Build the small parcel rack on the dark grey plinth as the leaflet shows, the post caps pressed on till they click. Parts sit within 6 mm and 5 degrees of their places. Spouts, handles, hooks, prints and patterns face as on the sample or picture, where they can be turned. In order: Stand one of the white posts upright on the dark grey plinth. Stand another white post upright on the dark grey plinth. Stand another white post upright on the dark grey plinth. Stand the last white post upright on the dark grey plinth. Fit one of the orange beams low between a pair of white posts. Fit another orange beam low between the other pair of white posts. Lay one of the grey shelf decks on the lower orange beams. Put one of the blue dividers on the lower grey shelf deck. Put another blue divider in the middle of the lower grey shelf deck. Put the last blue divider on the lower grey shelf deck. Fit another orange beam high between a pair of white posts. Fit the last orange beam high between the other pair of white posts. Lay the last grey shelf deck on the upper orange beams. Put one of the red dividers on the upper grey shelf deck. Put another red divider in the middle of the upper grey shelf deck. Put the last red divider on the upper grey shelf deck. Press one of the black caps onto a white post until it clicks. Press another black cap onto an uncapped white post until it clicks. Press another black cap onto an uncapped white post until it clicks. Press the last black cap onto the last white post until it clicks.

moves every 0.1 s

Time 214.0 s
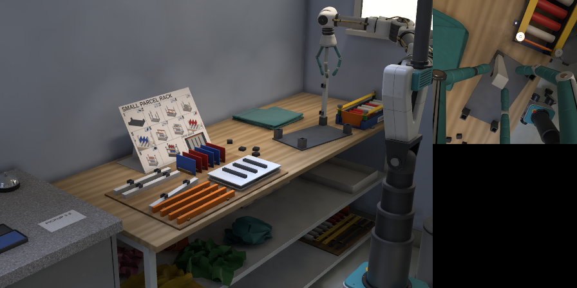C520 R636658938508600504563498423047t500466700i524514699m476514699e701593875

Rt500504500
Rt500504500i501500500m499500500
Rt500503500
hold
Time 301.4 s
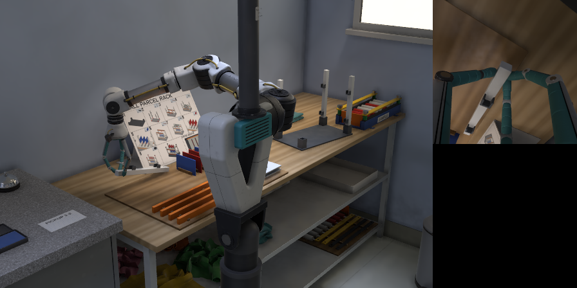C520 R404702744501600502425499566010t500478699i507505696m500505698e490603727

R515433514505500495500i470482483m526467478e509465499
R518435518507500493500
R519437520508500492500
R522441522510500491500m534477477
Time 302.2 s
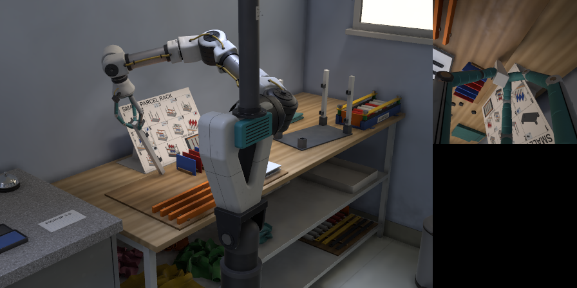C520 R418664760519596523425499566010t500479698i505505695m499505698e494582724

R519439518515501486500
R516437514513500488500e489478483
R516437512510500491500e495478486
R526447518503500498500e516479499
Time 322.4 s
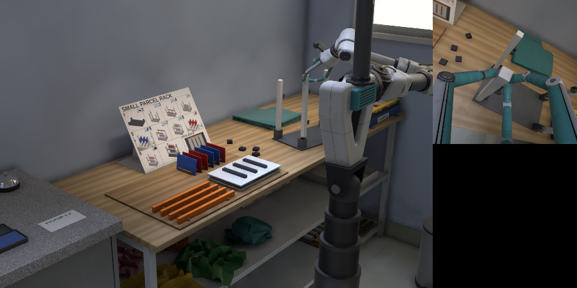C520 R596644860453569556577500564011t500481698i503508695m496508697e706625780

R500498500
hold
hold
hold
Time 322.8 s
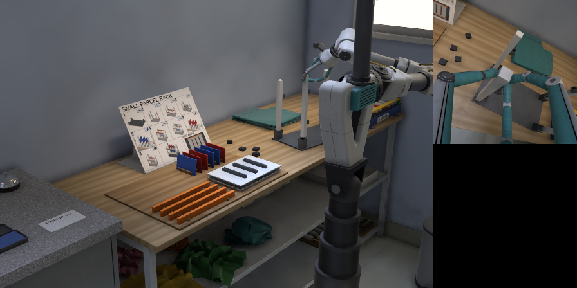C520 R596644860453569555577500564011t500481698i503508695m496508697e706625781

hold
hold
R499500500
R498501501
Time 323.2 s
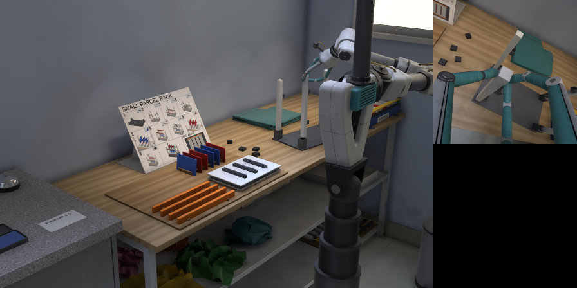C520 R596644861453569556577500564011t500481698i503508695m496508697e706625781

R498503500
R499504499
R499505498
R500505498
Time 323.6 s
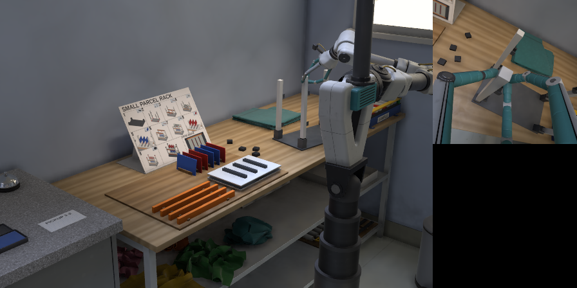C520 R595646861453569555577500564011t500481698i503508695m496508697e706625781

R500505498
R500505498
R501504498
R501504497501501500500
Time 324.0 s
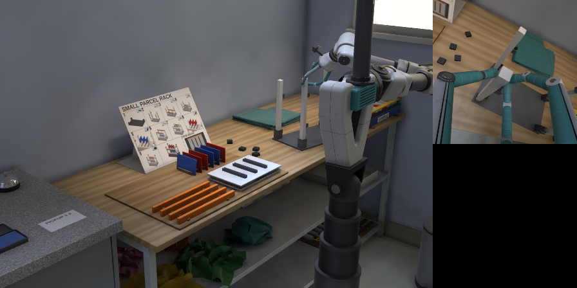C520 R595648861453569556577500564011t500481698i503508695m496508697e706625780

R501505497
R501505496501500501500
R502505496
R502505497
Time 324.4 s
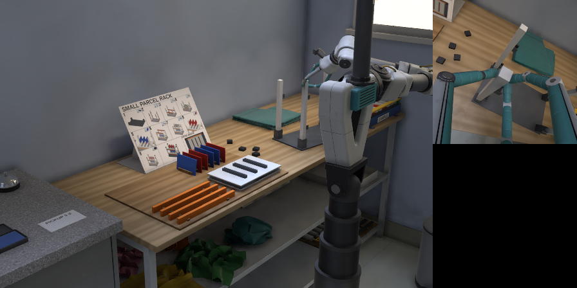C520 R596650860453568556577500564011t500481698i503508695m496508697e708626778

R501505497
R501505497
R500505497
R500505498e501505497
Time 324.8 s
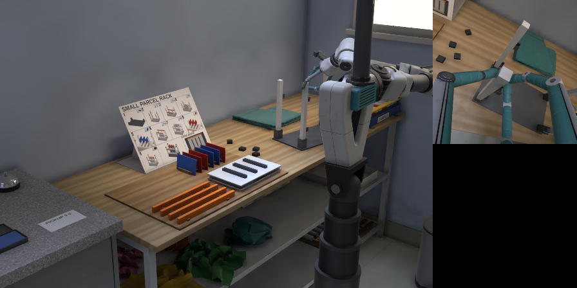C520 R596653860453568556577500564011t500481698i503508695m496508697e708626777

R500505498501500500500
R500504498
R500505498
R500505498
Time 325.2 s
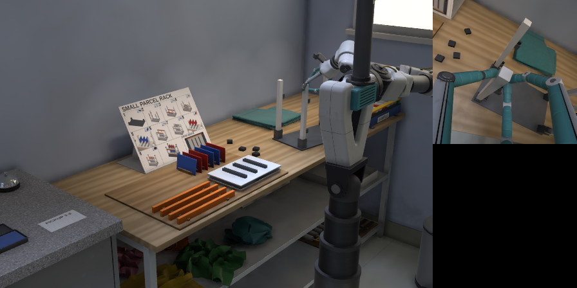C520 R596655860453567557577500564011t500481698i503508695m496508697e709627776

R500505498
R500505498
R500504498
R500503498
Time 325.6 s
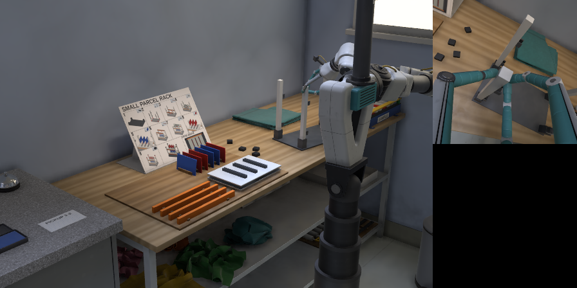C520 R596657860453567557577500564011t500481698i503508695m496508697e709627776

R500503498
hold
hold
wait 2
R500498499
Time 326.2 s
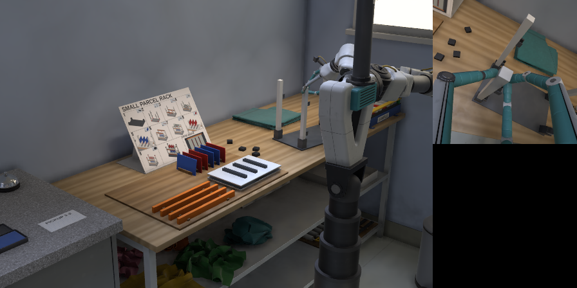C520 R596658860453567557577500564011t500481698i503508695m496508697e709627776

hold
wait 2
R500499498t500521493i484487491m517487490
Rt500504499i497498499m503498499
Rt500499500i501500500m499500500
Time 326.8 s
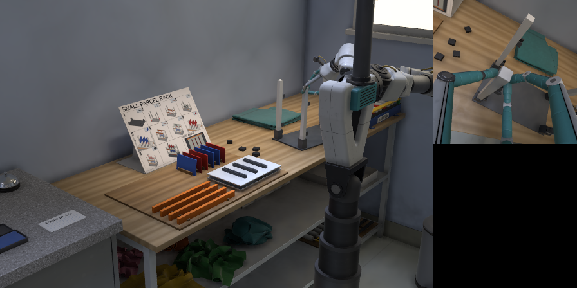C520 R596658860453567557577500564013t500481698i503509696m495509697e709627776

Rt500498500i502500500m498500500
R499499499t500499500i502500500m498500500
Rt500499500i502501500m498501500
Rt500497500i503501500m497501500
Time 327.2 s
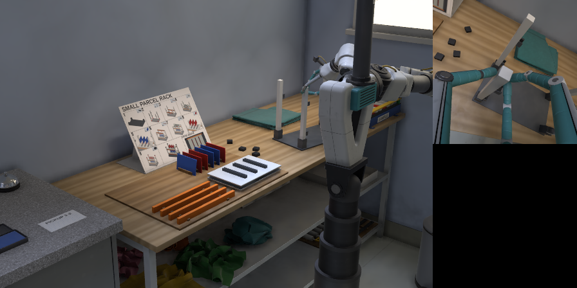C520 R596658860453567557577500564018t500478699i506510696m492510697e709627776

Ri502501500m498501500
Ri505501501m496501501
Rt500501500i509502502m492502501
Ri510501503m492501502
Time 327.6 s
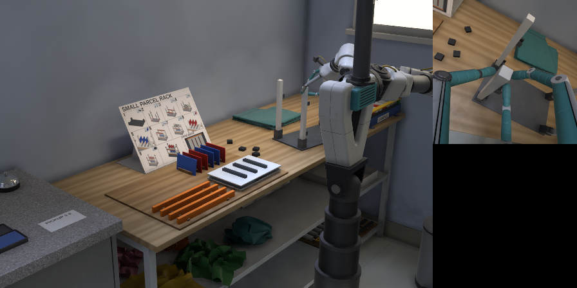C520 R596658860453567557577500564028t500476699i514512698m485511698e709627776

Ri507501502m493501501
Ri504500501m496500501
Rt500500501
hold
Ri501500500
hold
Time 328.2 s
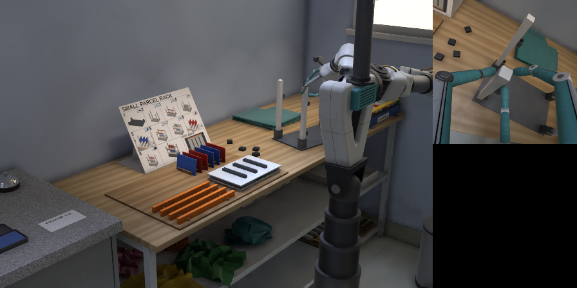C520 R596658860453567557577500564033t500476700i520512699m480512699e709627776

hold
R500494499
R500487499
R500473499
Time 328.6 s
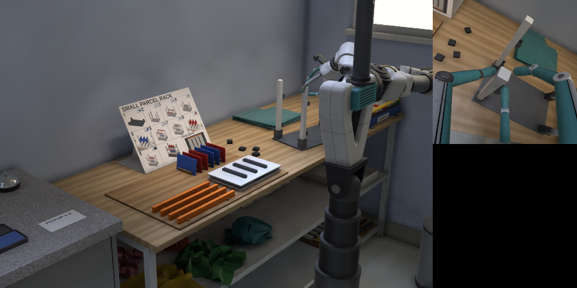C520 R596656860453567557577500564034t500476700i520512699m480512699e709627776

R500459499
R499457498e493498510
R499464498
R500478498
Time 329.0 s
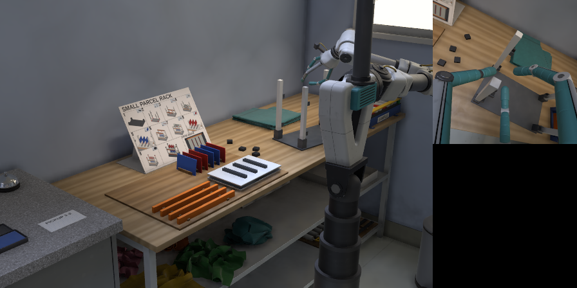C520 R596643860453567557577500564034t500476700i520512699m480512699e707626779

hold
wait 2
R500498499
hold
B500502500
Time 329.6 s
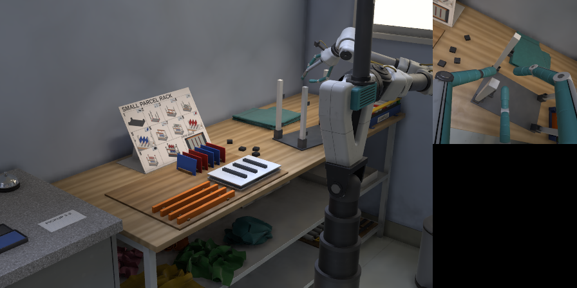C520 R596642860453567557577500564034t500476700i520512699m480512699e706626780

B498508500
B494518500
B491529500
B488540500
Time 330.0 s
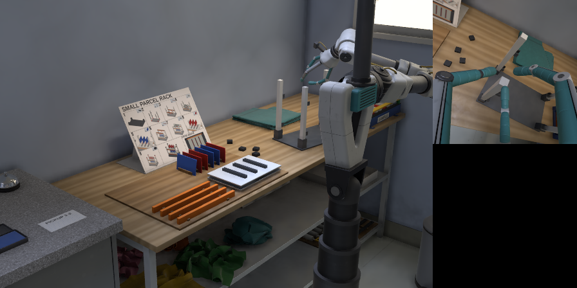C520 R594642853453568557577501564034t500476700i520512699m480512699e704625774

B486549500
B484555500
R498497496 B482559500
B481562500
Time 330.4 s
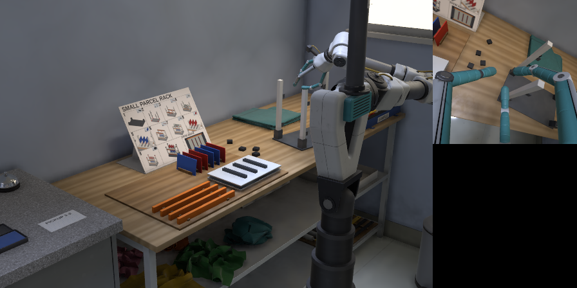C520 R582641828453567557577500564034t500476700i520512699m480512699e694625752

B480564500
B481563500
B481561500
B483557499
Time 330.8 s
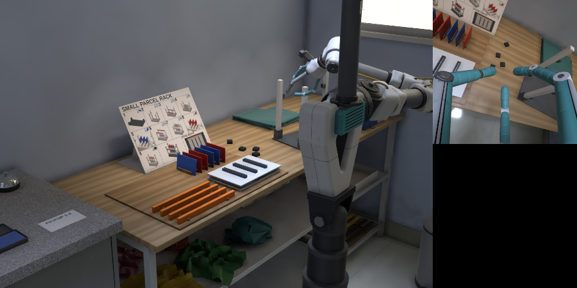C520 R573641804453567557577500564034t500476700i520512699m480512699e683625725

B485551499
B487544500
B489535500
B492525500
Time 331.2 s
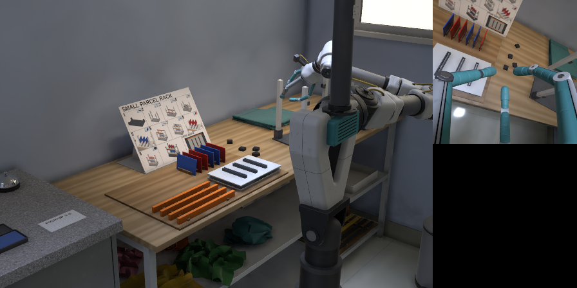C520 R564641784453567557577500564034t500476700i520512699m480512699e676626706

B496514500
hold
hold
hold
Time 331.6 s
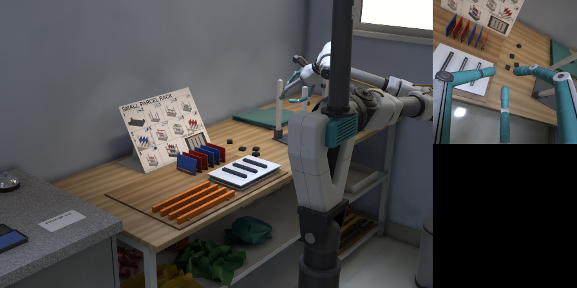C520 R564642783453567557577500564034t500476700i520512699m480512699e674626702

hold
hold
hold
hold
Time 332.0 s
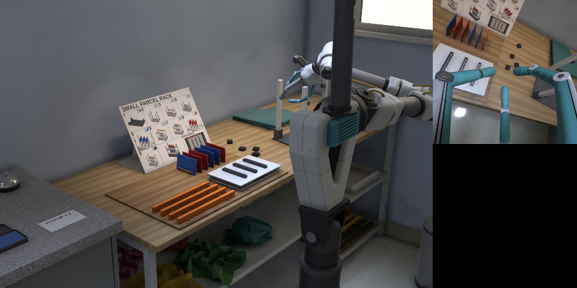C520 R564642783453567557577500564034t500476700i520512699m480512699e674626703

hold
hold
hold
R497501495499498499500
R492504491498495498500
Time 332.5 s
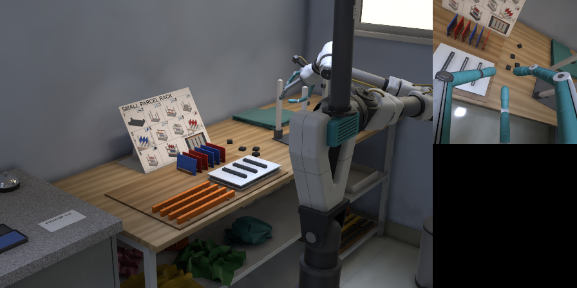C520 R563642782453568556576500565034t500476700i520512699m480512699e674625703

R484511484497490497500
R477516478495485495500
R471521472494481493500
R467523469493478492500
